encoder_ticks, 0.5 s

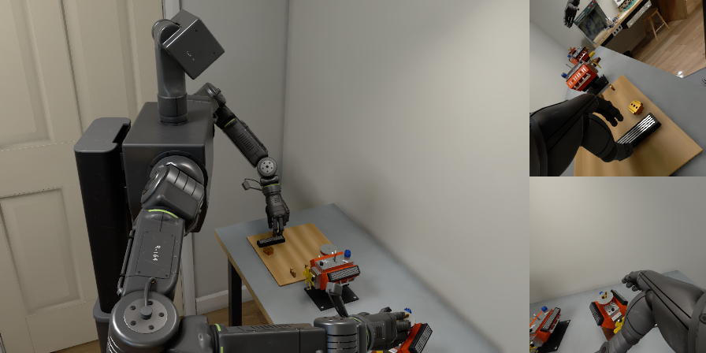R joints -38 79 25 108 134 -35 -1, 449 -327 274, 1 81 -58, 100 -1 1, 81, tips 12 -21 97, 17 101 98, 3 101 98, -11 101 96, -23 96 79. L joints -5 84 -41 113 108 -28 -72, 305 313 56, 0 0 -100, -35 94 0, 36, tips 12 -15 104, 20 -63 105, 5 -63 105, -8 -34 55, -18 -33 51. Torso joints 815. Base. Camera 206 -1035 940, 4 89 -45, 100 -4 2
1619,2950,2330,3276,3570,1645,2039,81,12,-21,97,17,101,98,3,101,98,-11,101,96,-23,96,79,1992,3008,1580,3337,3278,1733,1231,36,12,-15,104,20,-63,105,5,-63,105,-8,-34,55,-18,-33,51,815,0,0,2048

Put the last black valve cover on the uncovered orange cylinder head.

1619,2951,2330,3276,3570,1645,2040,81,12,-21,98,17,100,98,3,100,99,-11,101,95,-24,98,78,1996,2970,1573,3309,3248,1727,1238,36,13,-15,104,20,-64,106,5,-64,105,-8,-34,55,-17,-33,50,815,0,0,2048
